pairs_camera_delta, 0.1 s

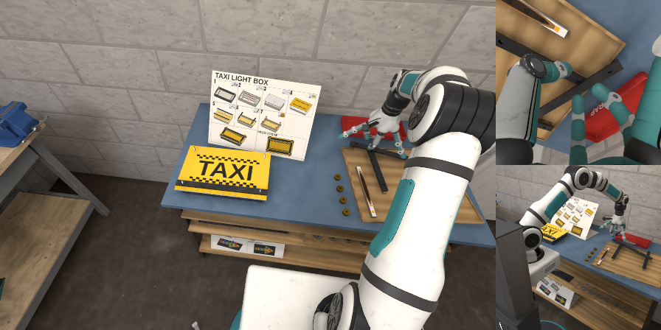R 464 -87 905, -1 60 80, 40 -73 56, 36, tips 0 -26 147, 112 -37 129, 15 21 147, -15 21 146, -109 -35 133. Base. Head 8 53. Camera 796, 0 -60 -80

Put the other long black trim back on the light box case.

position x=+21 y=-5 z=+4 rotation rx=-0.2 ry=+0.5 rz=+0.2 grip=-1 index index_x=+0 index_y=+0 index_z=+1 middle middle_x=+0 middle_y=+0 middle_z=+0 ring ring_x=+0 ring_y=+0 ring_z=+0 little little_x=-4 little_y=-1 little_z=-4 | base forward=+0 left=+0 turn_left=+0.0 | head pan=-0.1 tilt=+0.0
